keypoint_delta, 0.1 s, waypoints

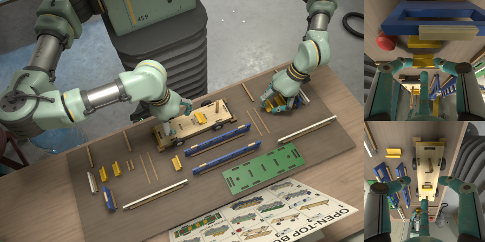R -92 762 385, 15 99 6, 11 -8 99, 65, tips 0 -40 147, 35 20 146, -35 20 146. L 220 862 476, -40 90 -17, 75 22 -63, 35, tips 0 29 146, 26 -19 146, -13 -8 142. Base. Camera 914, -8 89 44, 100 9 0

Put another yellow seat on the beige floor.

R457509474502500506501500497t500500500i500500500m500500500 L501500500488496510511502491t500489497i490512496m500500500 B500500500
